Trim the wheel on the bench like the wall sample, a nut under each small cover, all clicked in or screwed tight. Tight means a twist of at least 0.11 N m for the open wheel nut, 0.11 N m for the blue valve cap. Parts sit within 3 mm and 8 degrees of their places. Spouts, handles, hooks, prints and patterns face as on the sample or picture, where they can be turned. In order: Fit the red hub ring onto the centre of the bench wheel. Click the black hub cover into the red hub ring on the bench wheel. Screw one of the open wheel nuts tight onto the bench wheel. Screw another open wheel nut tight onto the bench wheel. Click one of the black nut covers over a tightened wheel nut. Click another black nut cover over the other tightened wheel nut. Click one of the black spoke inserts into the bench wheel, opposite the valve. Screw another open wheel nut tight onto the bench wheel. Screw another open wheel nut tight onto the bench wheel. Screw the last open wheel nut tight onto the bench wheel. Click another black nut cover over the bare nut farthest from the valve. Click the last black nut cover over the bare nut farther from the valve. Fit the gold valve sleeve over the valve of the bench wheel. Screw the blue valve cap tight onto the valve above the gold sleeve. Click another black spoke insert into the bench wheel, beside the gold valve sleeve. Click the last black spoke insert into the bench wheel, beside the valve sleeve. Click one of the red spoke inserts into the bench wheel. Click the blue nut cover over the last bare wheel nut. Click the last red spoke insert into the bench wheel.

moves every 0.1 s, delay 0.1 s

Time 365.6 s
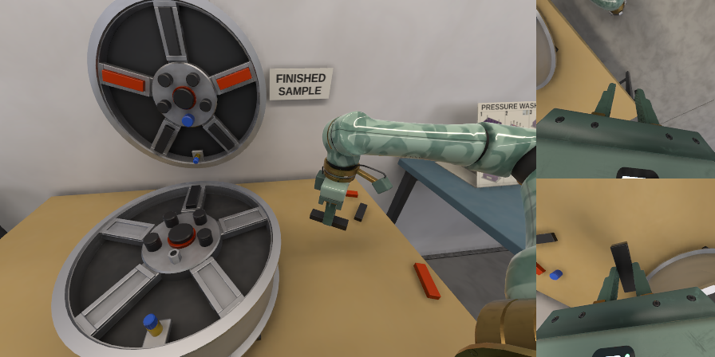C534 R531590337501600500452500412025e598533318 L373567229500600500433500425035e378536160 E468534

R455482470500507500500
R454486469500508501500
R454490469499508501500
R453494468499507501500e452474512
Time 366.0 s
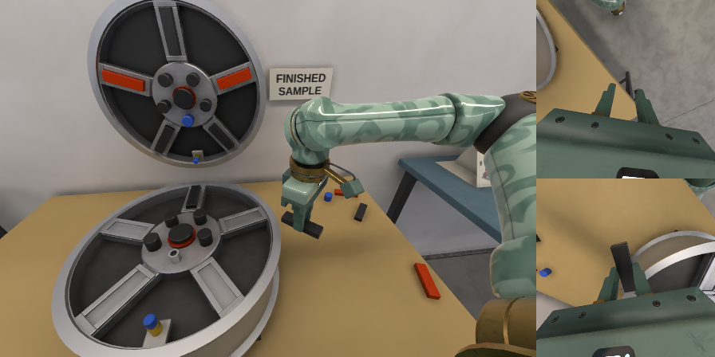C534 R511582324501600501442501418025e580522326 L373567229500600500433500425035e378536160 E468534

R453497468499507501500e448477509
R453499468499508501500
R453501468500508501500
R456503470500507501500
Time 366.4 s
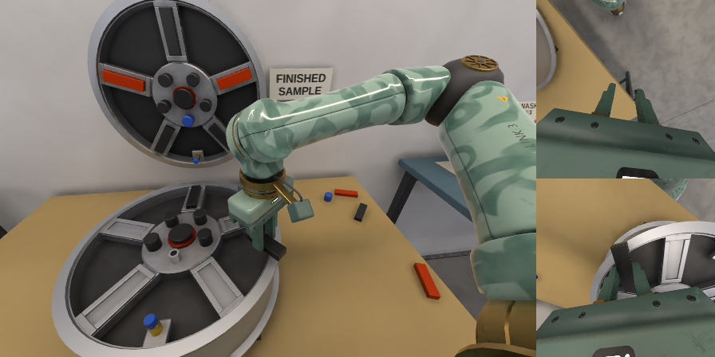C534 R491581310501600500433501426025e556513328 L373567229500600500433500425035e378536160 E468534

R462506474499506501500
R471510480499504501500
R480513485499503501500
R489512492
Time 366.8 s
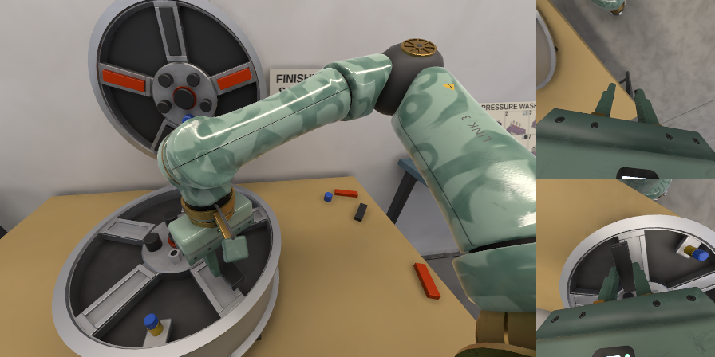C534 R477585300501600500428501431025e540512327 L373567229500600500433500425035e378536160 E468534

R496509497
R499505499
hold
hold
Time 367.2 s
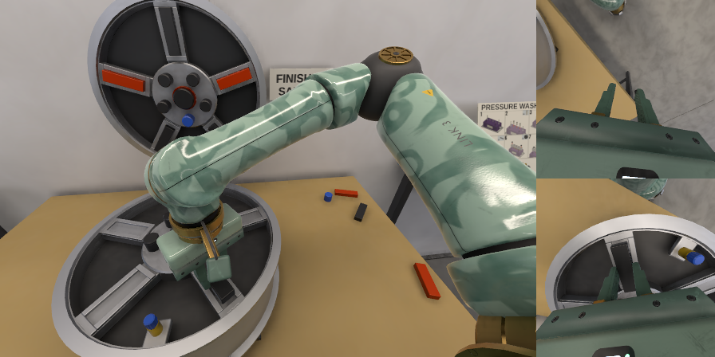C534 R474588299500600499427500432025e538513327 L373567229500600500433500425035e378536160 E468534

hold
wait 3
R501501500
R501503500501500500500
R501504499
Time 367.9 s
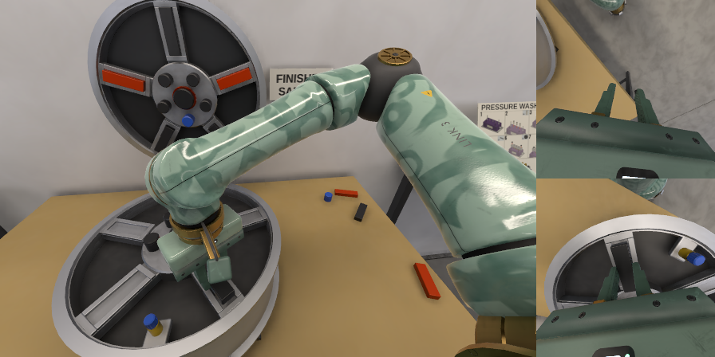C534 R475589299500600500427500432025e538514327 L373567229500600500433500425035e378536160 E468534

R501504499
R501505500
R501505500
R501504500
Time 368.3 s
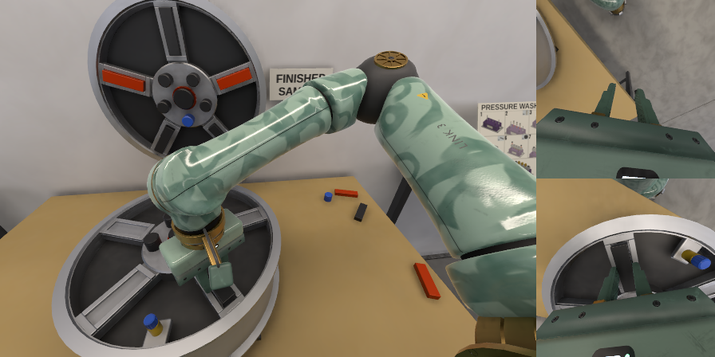C534 R475591299500600500427500432025e537515328 L373567229500600500433500425035e378536160 E468534

R500504500
R500506500
R500508500
R501510500
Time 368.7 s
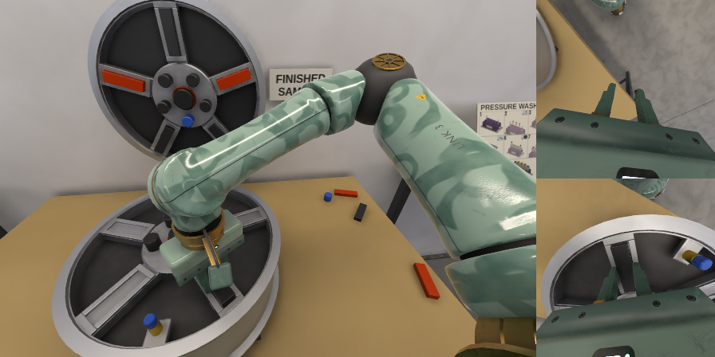C534 R474591299500600500427500432025e537515328 L373567229500600500433500425035e378536160 E468534

R501512500
R501513500
R501512500
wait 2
R501508500
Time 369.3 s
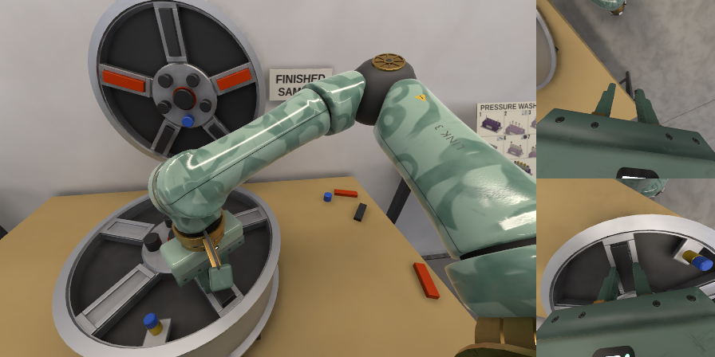C534 R474592299500600501427500432025e537515328 L373567229500600500433500425035e378536161 E468534

R501505500
R501501500
R501498500
R501497500
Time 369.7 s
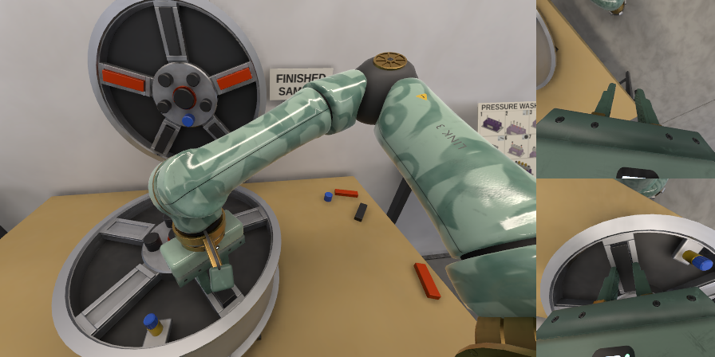C534 R475591299500600500427500432025e538515328 L373567229500600500433500425035e378536160 E468534

hold
hold
R501498500500500500510
R501498500500500500509
hold
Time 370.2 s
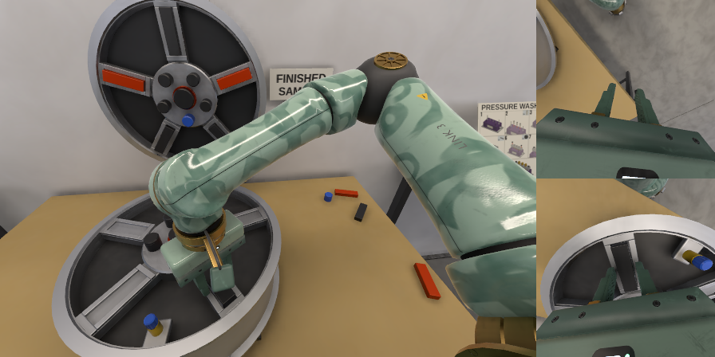C534 R475591299500600500427500432035e538515328 L373567229500600500433500425035e378536160 E468534

R500499500
R501492500
R504484502500498500500
R516483512500492500500
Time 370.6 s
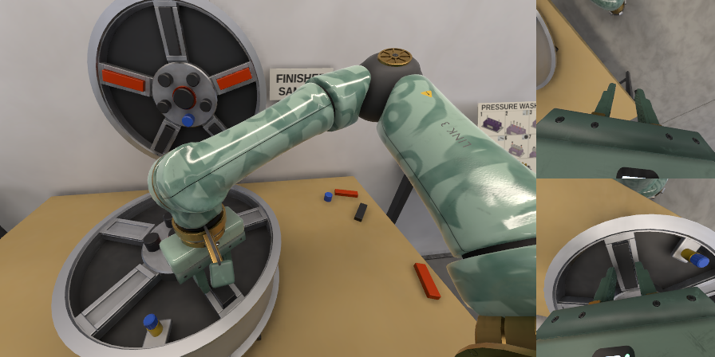C534 R476588299500600500428500431034e540513327 L373567229500600500433500425035e378536160 E468534

R528487523500486500500
R536492528500483500500
R539497530500482499503
R540500531500482499500
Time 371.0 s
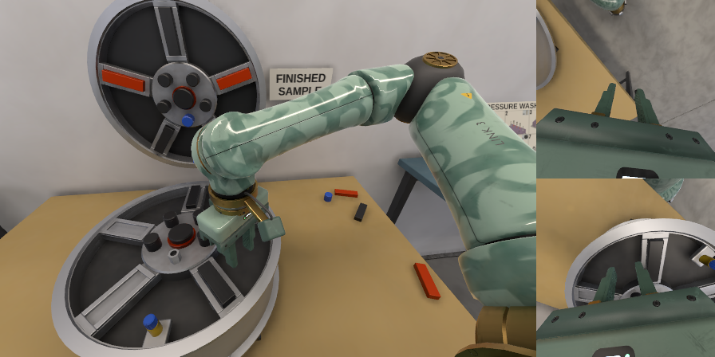C534 R490584311499600500447500415037e559517329 L373567229500600500433500425035e378536160 E468534

R539502531500482499500
R539505531500482499500
R539507530501482499500
R539509530501482500500
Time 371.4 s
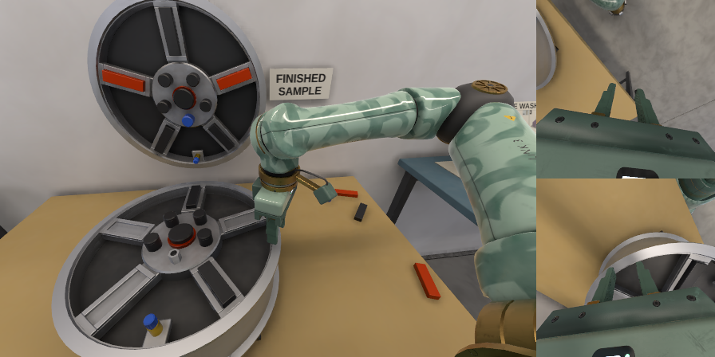C534 R506585325499600500472500404037e579526327 L373567229500600500433500425035e378536160 E468534

R539511531500482500503
R539513531500482499500
R538514530501482499500
R537514530501482499500
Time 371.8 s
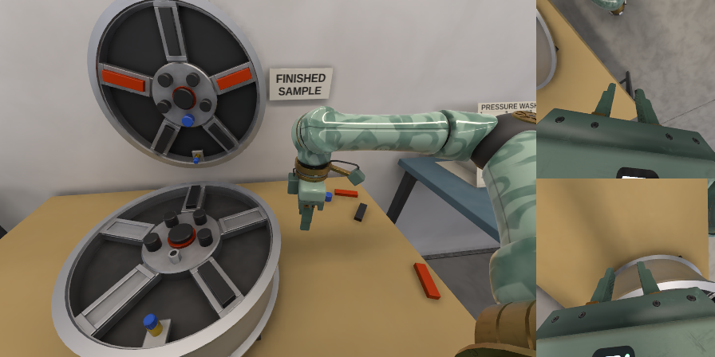C534 R523591339499600499499499400040e594535322 L373567229500600500433500425035e378536160 E468534

R537515529501482499500
R537515529501482500500
R537515530501482500500
R537515530501482499500
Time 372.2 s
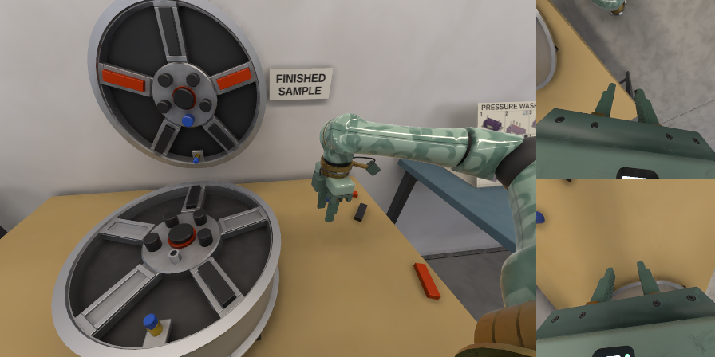C534 R539597352499600499527500404040e602540316 L373567229500600500433500425035e378536160 E468534

R537515530501482499503
R537515530501482500500
R537515530501482500500
R537515530501483500500
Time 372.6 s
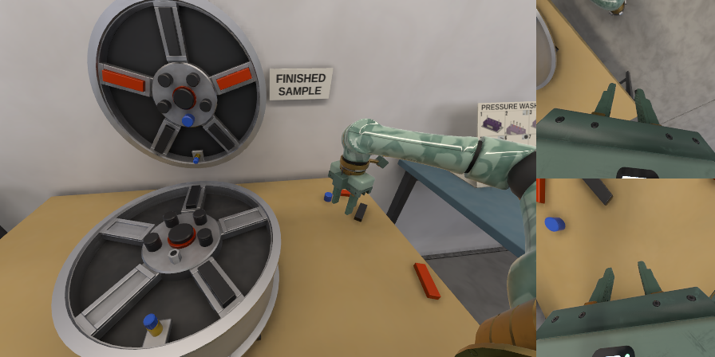C534 R556604365499600499552500415043e606543313 L373567229500600500433500425035e378536160 E468534

R537515530501483500500
R537515530501482499500
R535515529501482499500
R532517527501483500500e490501509
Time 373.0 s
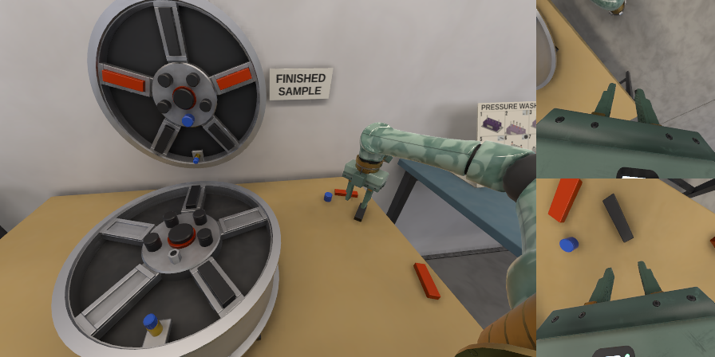C534 R572611378500600499573500432043e604545315 L373567229500600500433500425035e378536160 E468534

R528517523501485500500
R521517518501490499500
R514517512501494499500
R507513507501497500500
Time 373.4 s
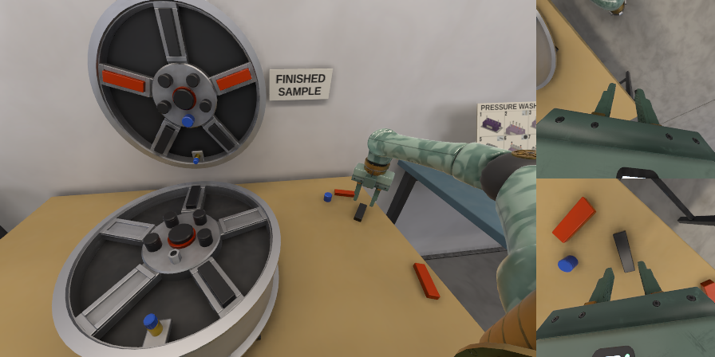C534 R582619386500600499584500445043e599547319 L373567229500600500433500425035e378536160 E468534

R502509502501499500500
hold
R499501500
hold
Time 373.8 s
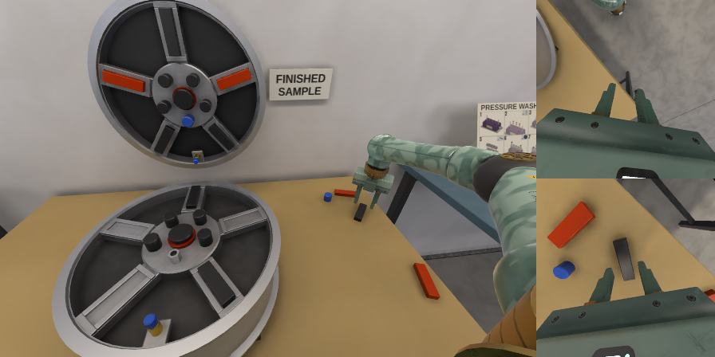C534 R582622387500600500584500446043e598548319 L373567229500600500433500425035e378536160 E468534

hold
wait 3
R500507500
R500514500
R501517500
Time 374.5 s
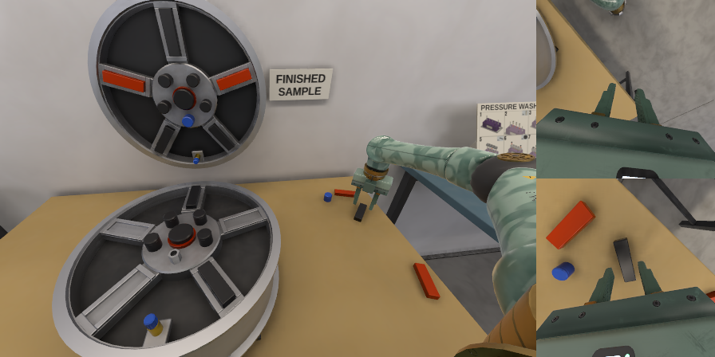C534 R582625387500600500584500446043e597549320 L373567229500600500433500425035e378536160 E468534

R501515500
R500511500
R500506500
R500503500
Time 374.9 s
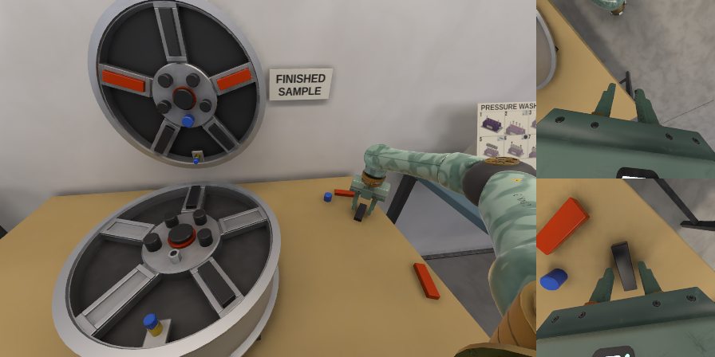C534 R582630387500600500584500446043e596551321 L373567229500600500433500425035e378536160 E468534

hold
hold
R500499499500500500460
R501499499500500500460
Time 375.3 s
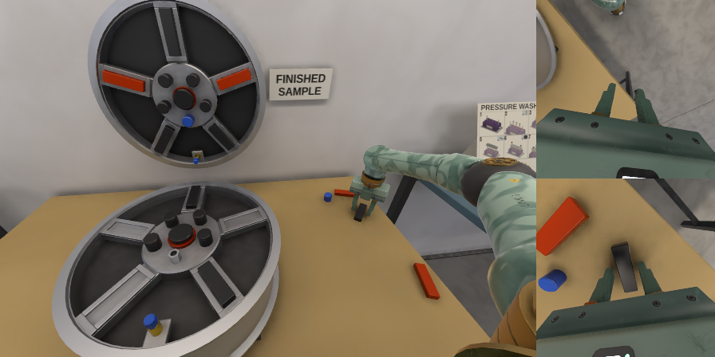C534 R582631387500600500584500446031e596551321 L373567229500600500433500425035e378536160 E468534

R501499500500500500468
hold
hold
hold
R500490499
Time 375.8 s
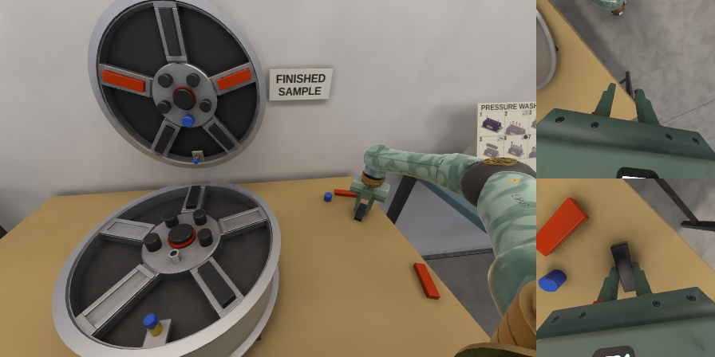C534 R582631387500600500584500446025e596551321 L373567229500600500433500425035e378536160 E468534

R498480498
R491470494
R482464488
R471466481
